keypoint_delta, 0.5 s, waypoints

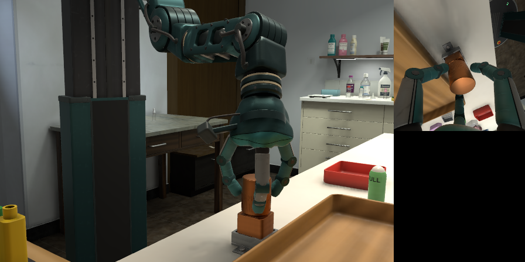R 96 188 608, 1 97 23, 5 -23 97, 51, tips 0 -33 152, 29 17 152, -29 17 152. Base. Camera 274, 0 15 99, 100 -1 0

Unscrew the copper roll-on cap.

R477500516483501507611499428t500498501i500501500m500500500 B500500500
